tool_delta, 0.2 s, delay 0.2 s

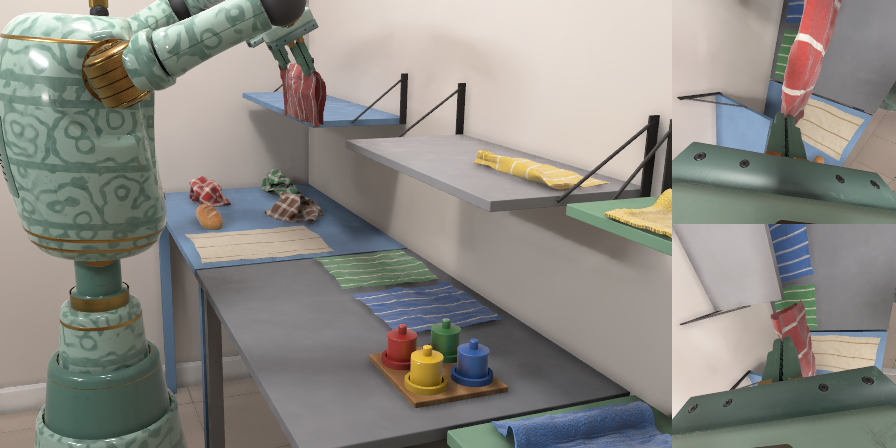R -59 114 1721, 43 89 17, -84 46 -30, 2. L -121 112 1887, 45 88 16, -82 48 -30, 2. Base. Camera 1408, 0 26 97, 100 -1 0

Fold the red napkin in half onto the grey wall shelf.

R500500501500500500498 L500500500500500500498 B500500500
